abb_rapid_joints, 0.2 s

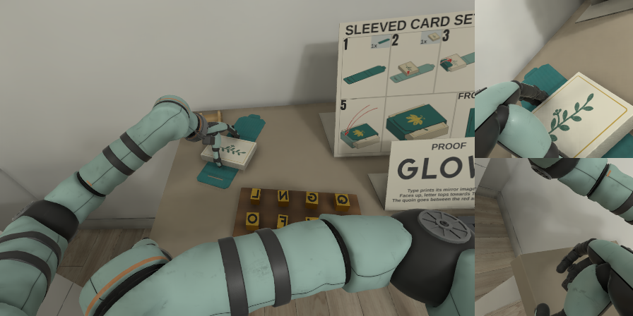R joints 99 -5 -73 101 74 -103 106, 293 250 34, 1 1 -100, 64 77 2, 28, tips 13 11 90, 13 67 91, 5 36 62. L joints 50 56 -19 97 80 -79 51, 628 266 10, 1 -22 -98, -99 13 -3, 81, tips 18 10 102, 18 -92 102, 3 -95 102. Torso joints 132. Base. Head 22 30. Camera 223 35 440, 63 32 -70, 36 -93 -10
T_ROB_R: MoveAbsJ [99.4,-4.7,-72.8,101.4,74.1,-103.4,105.8], vmax, fine, tool0;
T_ROB_R: g_MoveTo 28.3;
T_ROB_R: Set_thumb [13.1,10.9,90.5];
T_ROB_R: Set_index [13.2,67.3,91.5];
T_ROB_R: Set_middle [5.4,36.3,62.0];
T_ROB_L: MoveAbsJ [49.7,56.1,-19.5,96.5,80.1,-79.3,51.0], vmax, fine, tool0;
T_ROB_L: g_MoveTo 80.6;
T_ROB_L: Set_thumb [18.4,10.3,102.0];
T_ROB_L: Set_index [18.0,-91.8,102.3];
T_ROB_L: Set_middle [3.4,-95.4,102.2];
Set_torso [132.3];
Set_base [0.0,0.0,0.0];
Set_head [21.8,29.8];

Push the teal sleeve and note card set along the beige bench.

T_ROB_R: MoveAbsJ [99.5,-4.7,-72.8,101.2,74.2,-103.4,105.7], vmax, fine, tool0;
T_ROB_R: g_MoveTo 28.1;
T_ROB_R: Set_thumb [13.1,10.9,90.4];
T_ROB_R: Set_index [13.4,67.2,91.4];
T_ROB_R: Set_middle [5.4,36.2,62.8];
T_ROB_L: MoveAbsJ [48.8,56.2,-19.2,96.9,79.9,-78.7,50.3], vmax, fine, tool0;
T_ROB_L: Set_thumb [12.4,13.5,101.2];
T_ROB_L: Set_index [18.0,-93.2,101.3];
T_ROB_L: Set_middle [3.5,-94.1,103.0];
